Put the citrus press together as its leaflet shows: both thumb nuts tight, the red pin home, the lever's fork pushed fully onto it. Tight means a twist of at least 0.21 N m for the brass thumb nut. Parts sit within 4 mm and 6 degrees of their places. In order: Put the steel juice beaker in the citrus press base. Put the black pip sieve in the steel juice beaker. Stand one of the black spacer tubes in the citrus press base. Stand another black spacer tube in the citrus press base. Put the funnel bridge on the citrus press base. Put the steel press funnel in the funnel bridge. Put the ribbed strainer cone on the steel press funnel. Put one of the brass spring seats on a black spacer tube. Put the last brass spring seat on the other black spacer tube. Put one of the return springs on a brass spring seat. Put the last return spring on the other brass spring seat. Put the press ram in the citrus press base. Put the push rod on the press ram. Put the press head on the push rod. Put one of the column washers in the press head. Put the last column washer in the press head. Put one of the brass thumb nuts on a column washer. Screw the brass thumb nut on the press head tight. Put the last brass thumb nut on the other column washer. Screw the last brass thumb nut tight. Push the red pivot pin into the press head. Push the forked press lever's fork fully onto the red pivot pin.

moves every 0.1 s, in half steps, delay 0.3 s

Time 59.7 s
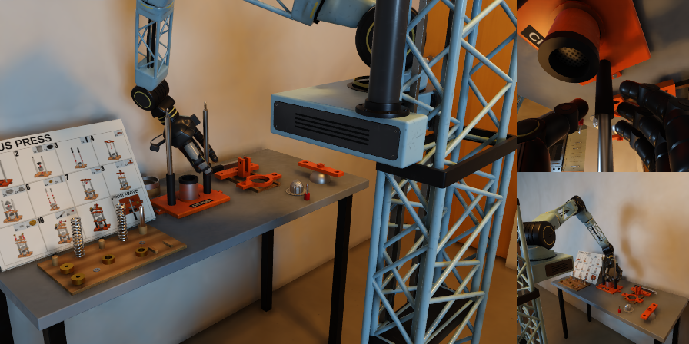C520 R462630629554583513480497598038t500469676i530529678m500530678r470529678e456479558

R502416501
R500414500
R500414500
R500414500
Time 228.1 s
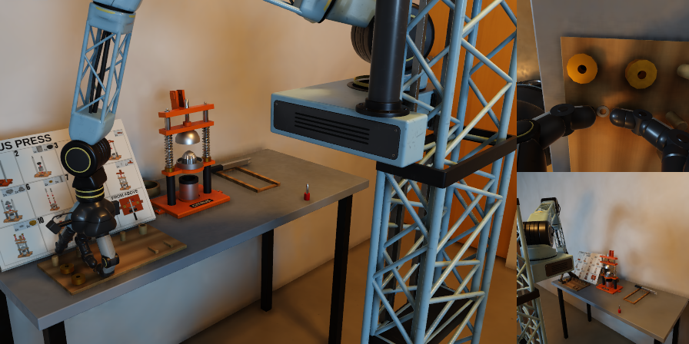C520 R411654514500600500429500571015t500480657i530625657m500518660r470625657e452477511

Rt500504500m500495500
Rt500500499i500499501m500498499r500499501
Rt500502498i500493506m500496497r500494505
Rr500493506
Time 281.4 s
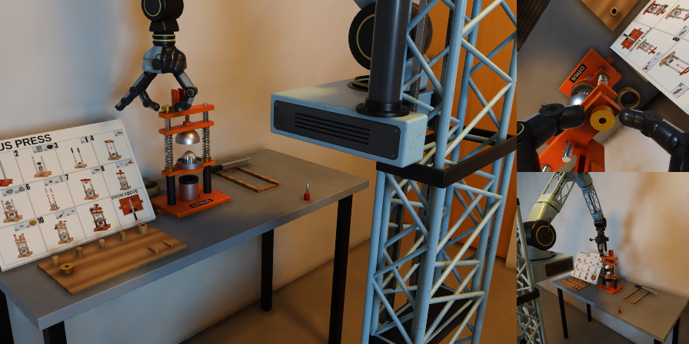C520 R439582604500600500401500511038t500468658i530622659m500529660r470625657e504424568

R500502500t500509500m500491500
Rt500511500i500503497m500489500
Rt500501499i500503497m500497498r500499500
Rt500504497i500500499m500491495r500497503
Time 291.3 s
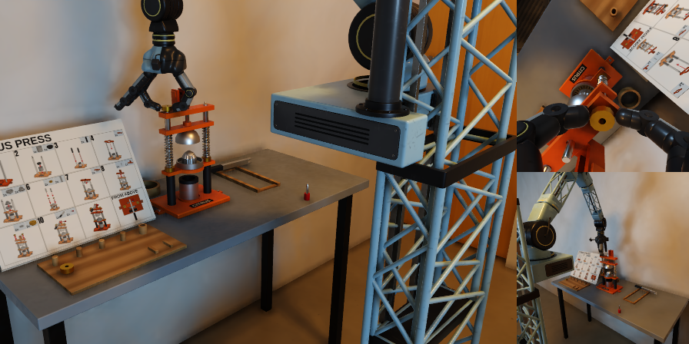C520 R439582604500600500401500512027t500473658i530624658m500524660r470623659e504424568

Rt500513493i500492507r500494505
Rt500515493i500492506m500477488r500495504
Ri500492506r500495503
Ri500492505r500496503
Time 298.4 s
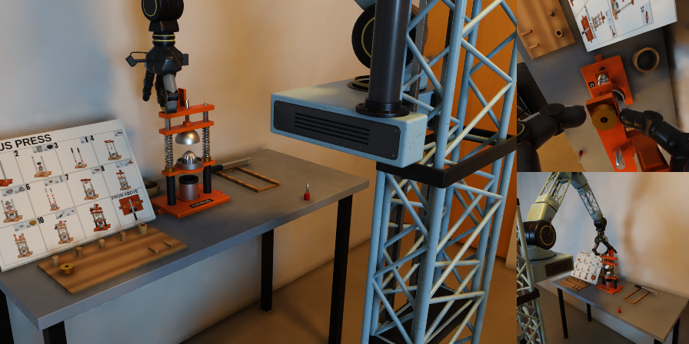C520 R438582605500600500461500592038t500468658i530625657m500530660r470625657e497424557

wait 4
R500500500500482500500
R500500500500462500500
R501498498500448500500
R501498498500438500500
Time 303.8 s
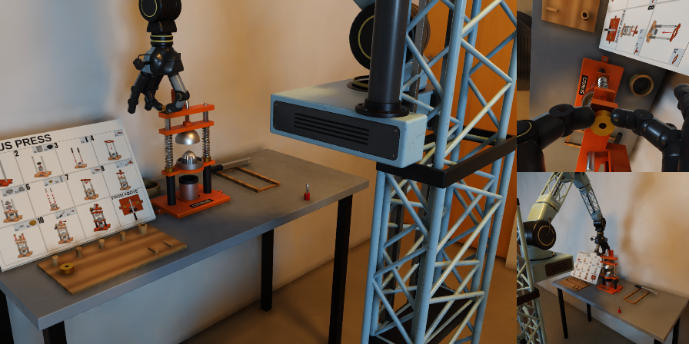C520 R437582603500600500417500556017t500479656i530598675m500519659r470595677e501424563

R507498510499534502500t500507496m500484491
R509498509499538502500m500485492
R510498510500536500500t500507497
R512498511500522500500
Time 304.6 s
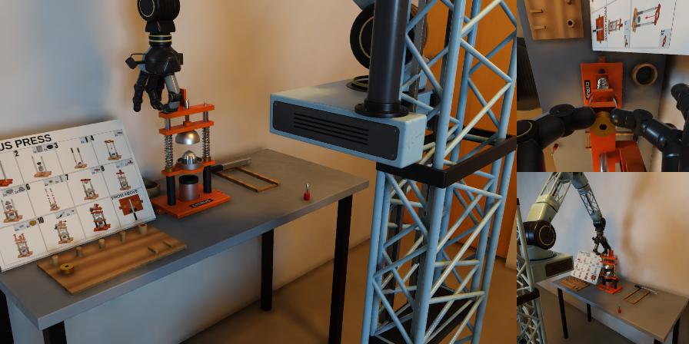C520 R437582603500600501436499577016t500479656i530595676m500518659r470595677e499424559

R515498511497520500500
R515498511500534500500m500488494
R515498511500540500500t500504498m500489494
R517498510499536502500
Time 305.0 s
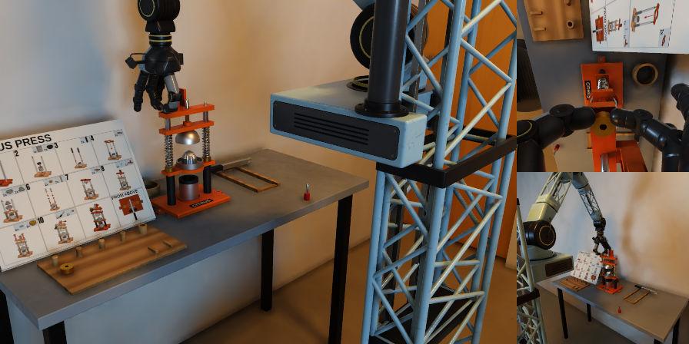C520 R437582603500600500438500578016t500479656i530595676m500518659r470595677e499424559

R520498510499522502500
Rm500491495
Rt500502499m500492495
hold
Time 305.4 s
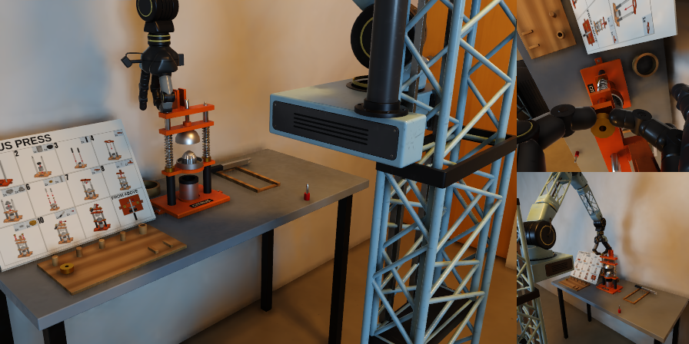C520 R436582604500600500458500591014t500480656i530595676m500517659r470595677e497425557

Rt500501499m500494497
Rt500501500m500497499
Rt500501500m500498500
Rt500501499m500498499
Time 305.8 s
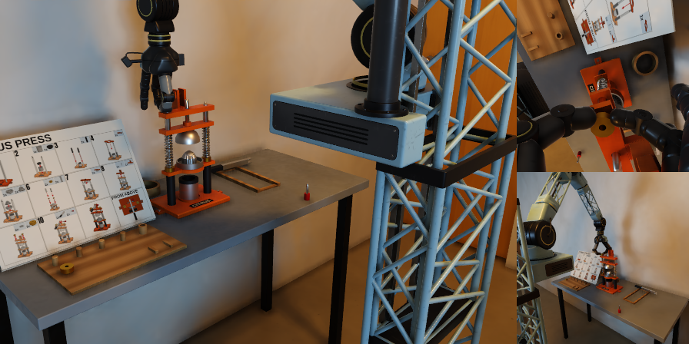C520 R436582604500600501460499591016t500480656i530595676m500519659r470595677e497425556

Rt500500499m500498499
hold
Rt500498499m500500498
Rt500494500i500510495m500504498r500507497
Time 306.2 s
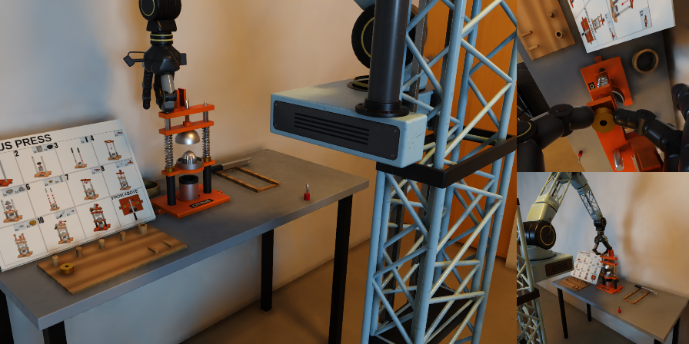C520 R437582604500600501460499592021t500478657i530595676m500522660r470595677e497425557

Rt500490502i500519489m500508499r500514492
Rt500490502i500520488m500508500r500527482
Rt500494501i500518488m500505501r500525482
R500500497t500499500i500511492m500501501r500517487
Ri500508494r500505496
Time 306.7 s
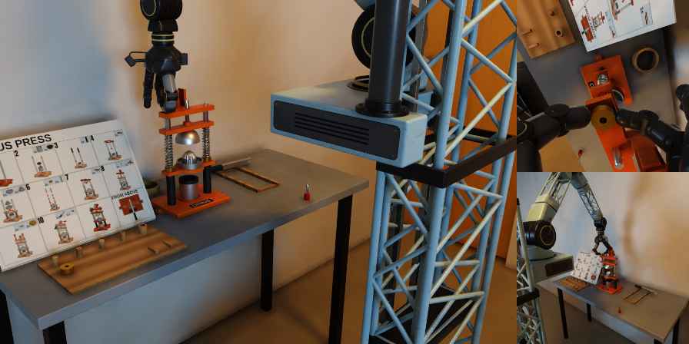C520 R438582605500600500460500592030t500472657i530603672m500526659r470602673e497425557

Ri500505496
R502500501
hold
hold
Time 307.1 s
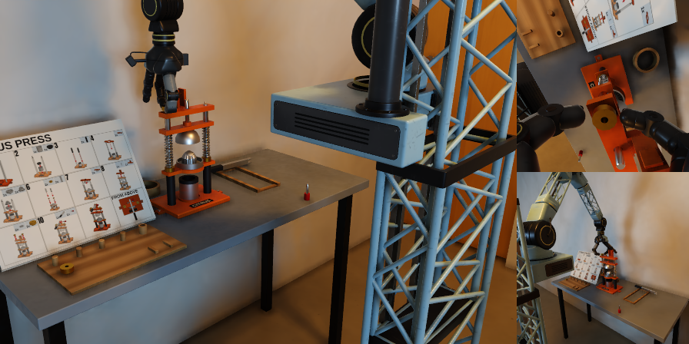C520 R438582605500600500460500592039t500468657i530623659m500530660r470625657e498424557

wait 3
R500500500
hold
hold
R500500500
hold
hold
R500500500500482500500
R500500500500464500500
R502500501500448500500e508498513
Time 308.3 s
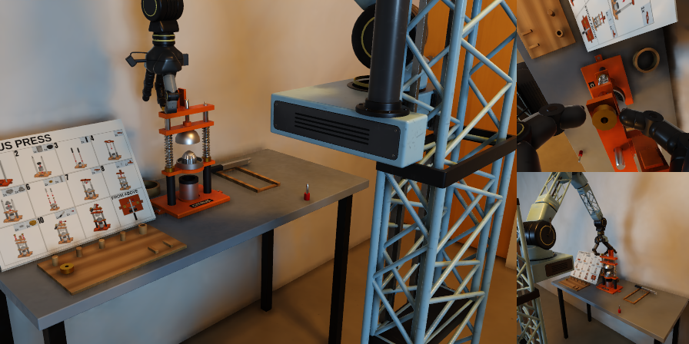C520 R438582605500600500460500592039t500468658i530625657m500530660r470624657e498424557

R501500498500438500500
R501500498500432500500
R500498500500432500500
R502498501500434500500
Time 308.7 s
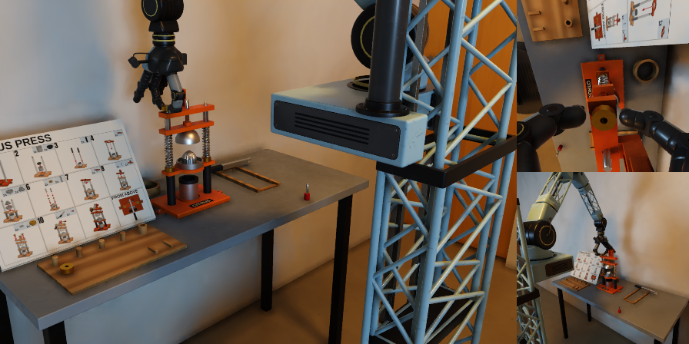C520 R438582605500600500435500576039t500468658i530625657m500530660r470624657e499424559

R501500498500438500500
R501500498500448500500
R501500498500462500500
R500500500500480500500
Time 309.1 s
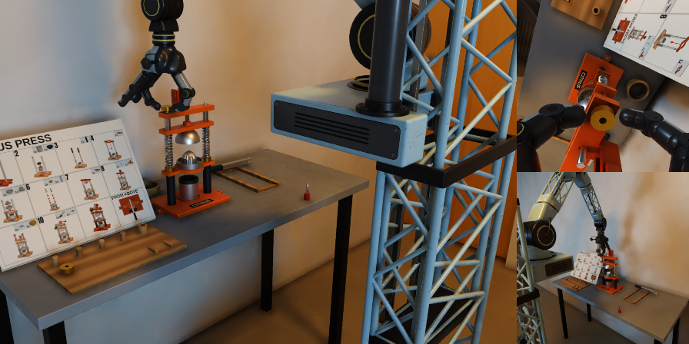C520 R438582604500600500406500535039t500468658i530625657m500530660r470624657e502424564

R500500500
hold
hold
Rt500503500m500497500
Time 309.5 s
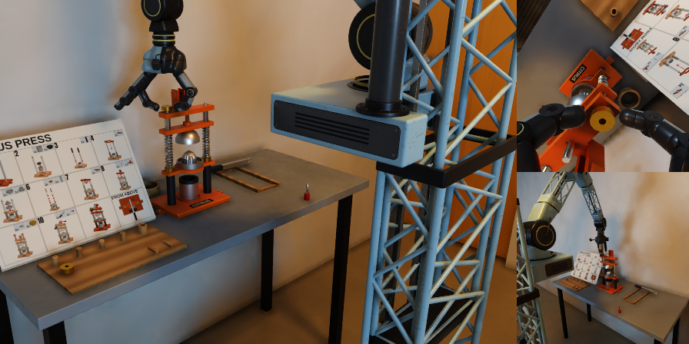C520 R439582604500600500401500511039t500468658i530625657m500530660r470624657e504424568

Rt500507500m500493500
Rt500510500m500490500
Rt500511500m500490500
Rt500502499i500499501m500495498r500499501
R500502500t500506496i500496504m500487493r500496503
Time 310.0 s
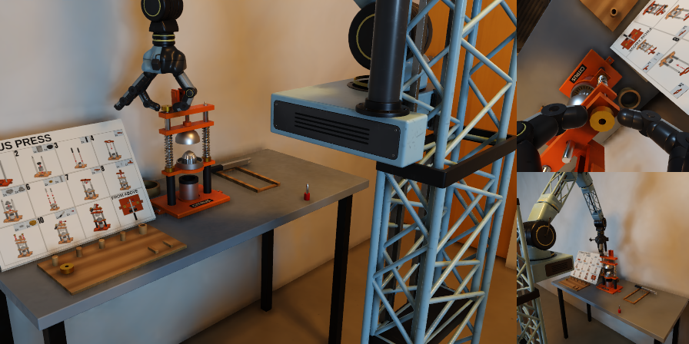C520 R439582604500600500401500512031t500471658i530625657m500526660r470624657e504424568

Rt500511492i500492506m500478486r500492506
Rt500512492i500491507m500478486r500493506
Rt500515493i500492506m500476487r500492506
Ri500492506r500492506
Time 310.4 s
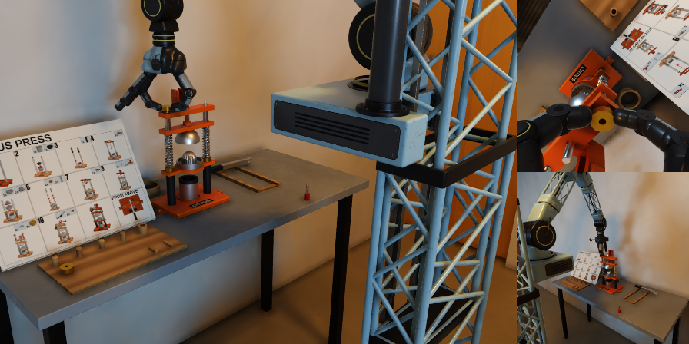C520 R439582604500600500401500512023t500475657i530622659m500521659r470622660e504424568

Ri500492505r500492506
R500498500i500492505r500492505
Ri500492505r500492505
Ri500492505r500495503
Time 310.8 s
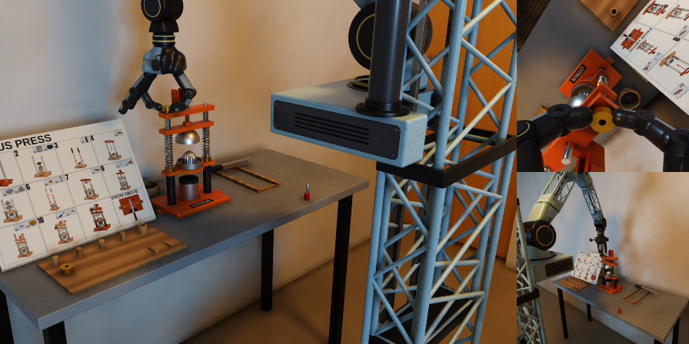C520 R439582604500600500401500512021t500476657i530612667m500521659r470612667e504424568

Ri500492504r500495503
hold
hold
R500498500500516500500i500496502r500498501
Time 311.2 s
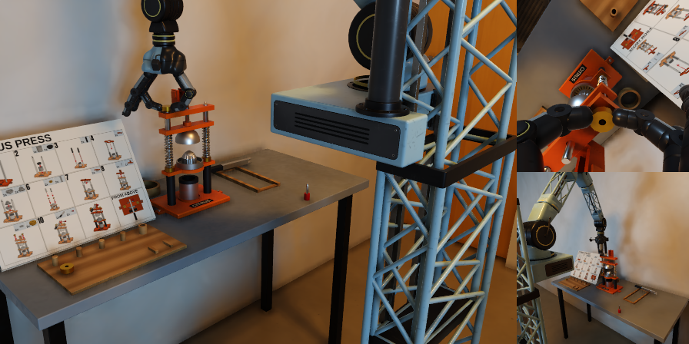C520 R439582604500600500401500512021t500476657i530602673m500521659r470604672e504424568

R500498500500534500500
R499498502500548500500
R499498502500556500500
R502498504500550500500
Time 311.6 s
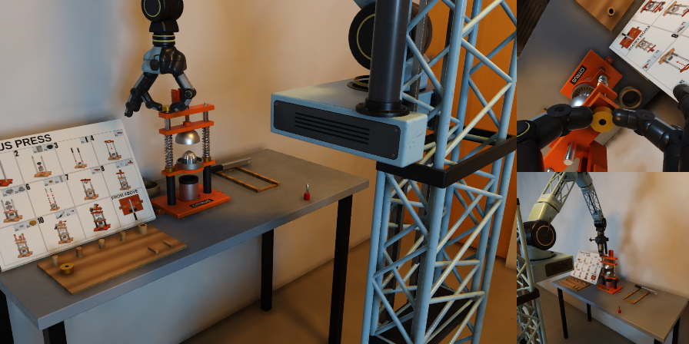C520 R439582604500600500402500520021t500476657i530596676m500521659r470601674e504424567

R505498506500536500500t500512494m500479489r500499500
R507498507500520500500t500511494m500481489
Rt500510495m500482490r500498500
Rt500509496m500483491r500497501
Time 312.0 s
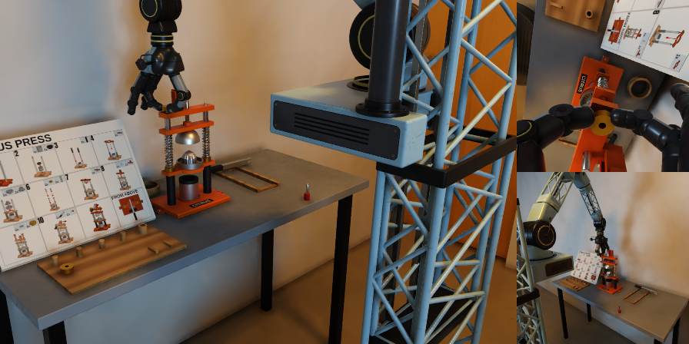C520 R438582603500600500415500552017t500479656i530594677m500519659r470600674e501424563

Rt500508496r500496502
R507498507500504500500t500507496m500485492
R507498507500518500500
R507500510499534502500
R507500510499538502500m500486493
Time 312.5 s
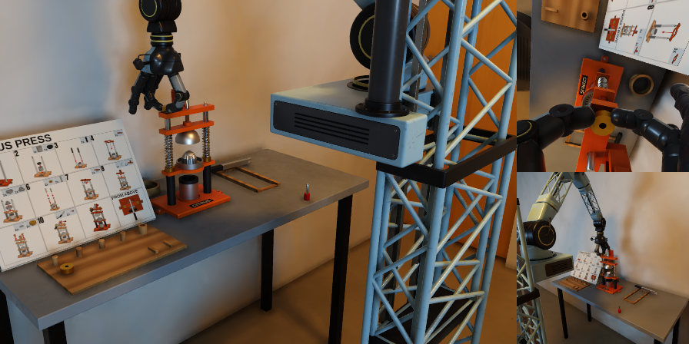C520 R437582603500600500418500557017t500479657i530594677m500519659r470597675e500424562

R510498510498534499500t500507497
R512498511498522499500
Rt500506497
Rm500488493
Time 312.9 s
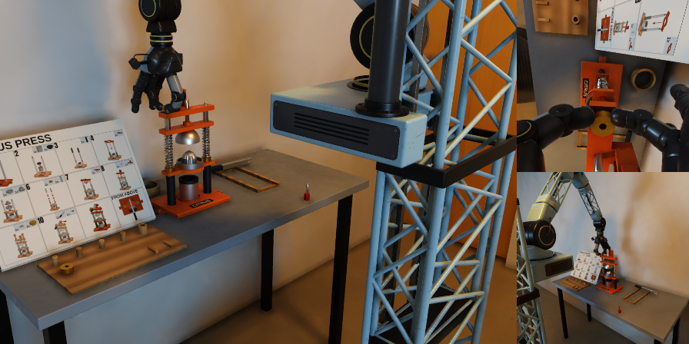C520 R437582603500600501429499571017t500478656i530594677m500518659r470595676e499424560

Rt500505497
R515498511499506502500m500489494
R515498511499520502500t500504498
R515498511499534502500
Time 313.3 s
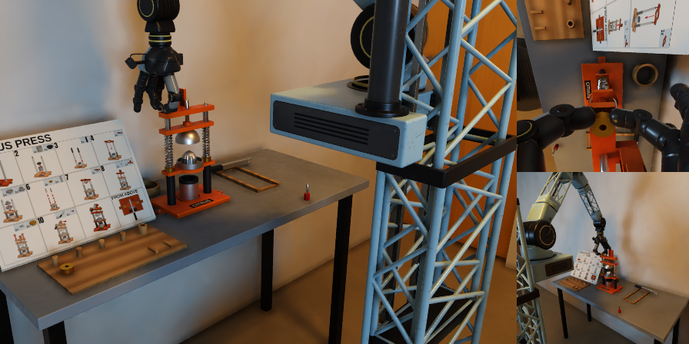C520 R437582603500600500436500577016t500479656i530594677m500518659r470595677e498425559

R516500512500538500500
R517498510500534500500m500490495
R520498510499522502500m500491495
Rt500502499m500492496
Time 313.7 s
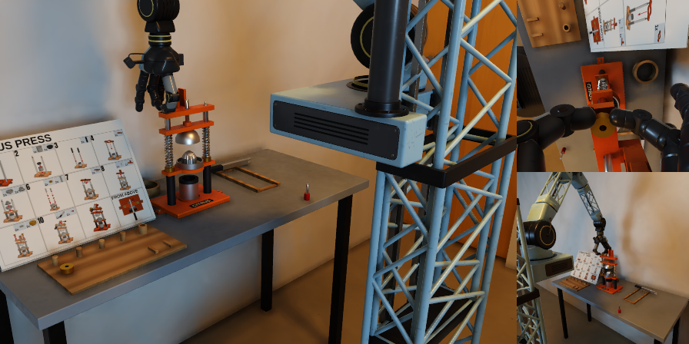C520 R436582603500600500446500584014t500480656i530594677m500517659r470595677e497425557

Rt500501499m500493496
hold
Rt500501500m500495498
Rt500501500m500498499
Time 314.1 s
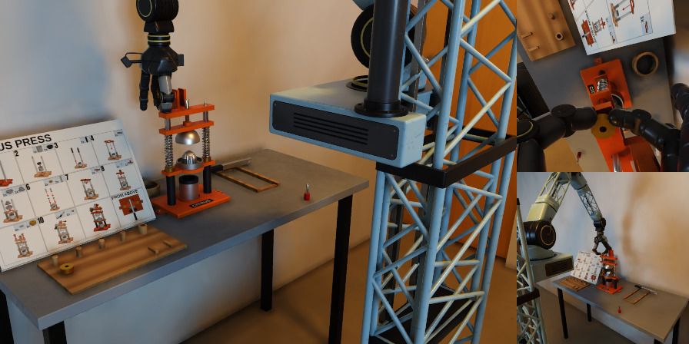C520 R436582604500600501459499591013t500481655i530594677m500517659r470595677e496425556

Rt500500501m500501500
Rt500499500
R517500507499504502500m500498499
Rt500500498m500497498
R508500503t500499499m500499498
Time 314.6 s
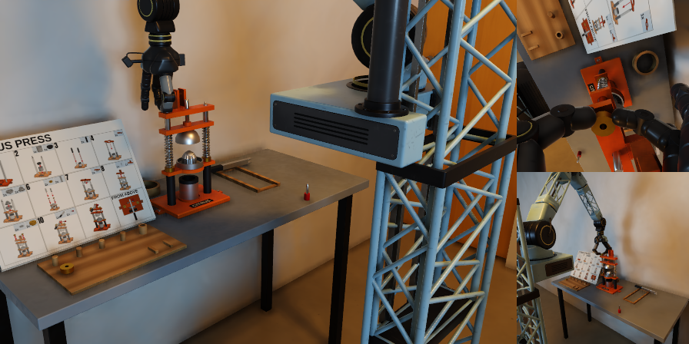C520 R437582604500600500459500591019t500479656i530594677m500522660r470595677e496425556

R509500501t500494500i500510495m500503499r500507497
Rt500490501i500517491m500507499r500514492
Rt500489501i500521487m500508499r500526482
Rt500494502i500519487m500506500r500524482
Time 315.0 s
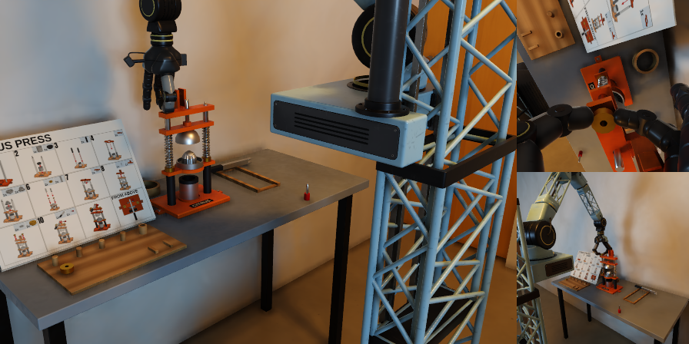C520 R437582604500600501460500592023t500477656i530595677m500523660r470596676e497425556

Rt500498501i500513490m500502501
Rt500501501i500509493r500507495
Rm500499501r500501500
R502500501i500503497
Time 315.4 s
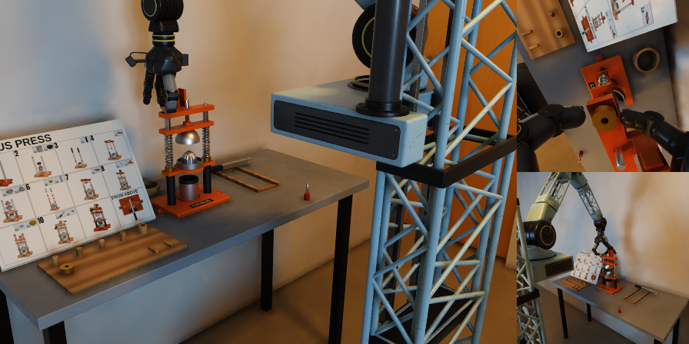C520 R438582604500600500461500592040t500467657i530618663m500531659r470622659e497425556

hold
hold
R500500500500482500500r500501499
R500500500500462500500
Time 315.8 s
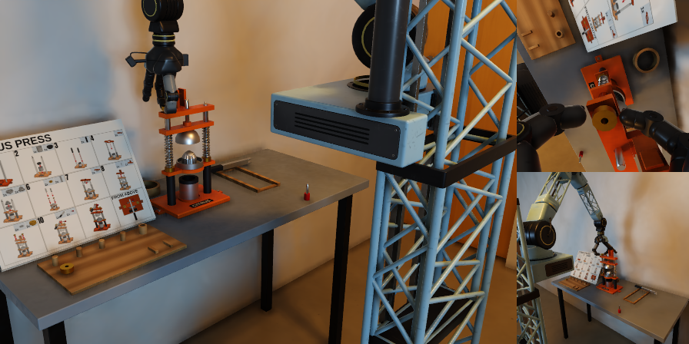C520 R438582605499600500461500592039t500468658i530624658m500530660r470625657e497425556

R500498500500446500500
R502498501501438498500
R501500498501434498500
R501500498500432500500
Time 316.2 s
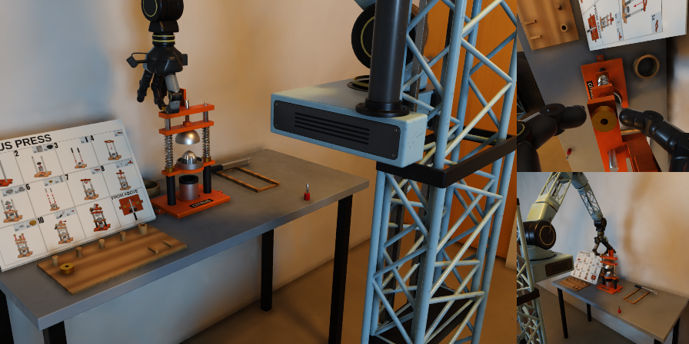C520 R438582605500600500444500583038t500468658i530624657m500530660r470623658e498424558

R501500498500434500500
R503500500500438500500
R501500498500448500500
R500500500500462500500
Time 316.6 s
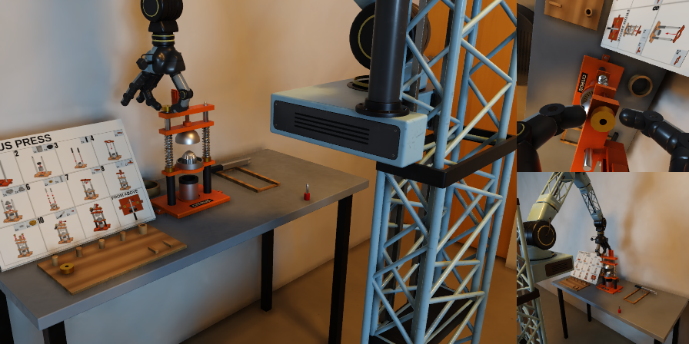C520 R438582604500600500411500546038t500468658i530625657m500530660r470623658e501424563

R500500500500480500500
hold
hold
hold
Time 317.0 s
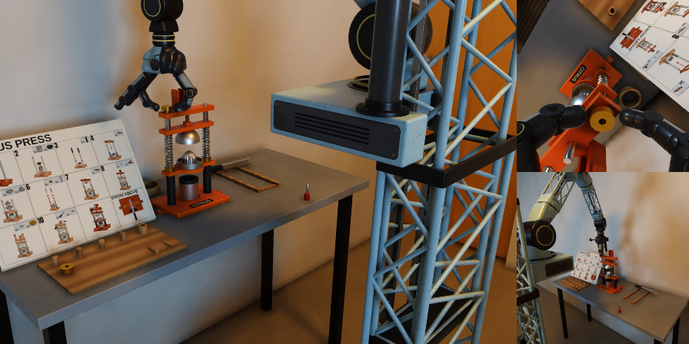C520 R439582604500600500401500512038t500468658i530625657m500530660r470623658e504424568

Rt500502500m500498500
Rt500505500m500495500
Rt500509500m500491500
Rt500511500m500489500
Rt500501499i500499501m500497498r500501499
R500498500t500504497i500495505m500491495r500498501
